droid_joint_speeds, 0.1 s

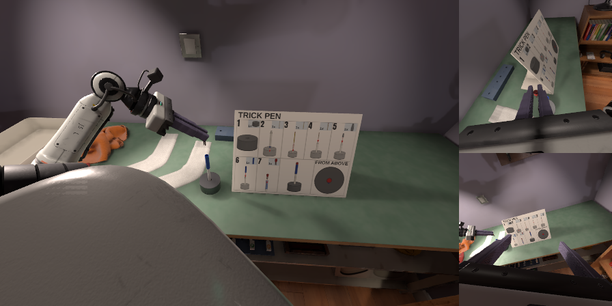R joints 98 59 -33 128 -74 89 59, 366 -139 504, 58 57 -58, 46 -82 -34, 128. L joints -33 47 63 126 -87 83 -26, 366 429 231, 66 -35 -67, -47 -88 0, 12. Torso joints 382. Head 46 43. Camera 127 60 556, 50 53 -68, 72 -69 0

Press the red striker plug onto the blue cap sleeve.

[0.00, 0.00, 0.00, 0.00, 0.00, 0.00, 0.00, 0.00, -0.08, -0.21, -0.01, 0.31, -0.08, -0.02, 0.10, 1.00, 0.000, 0.00, 0.00]
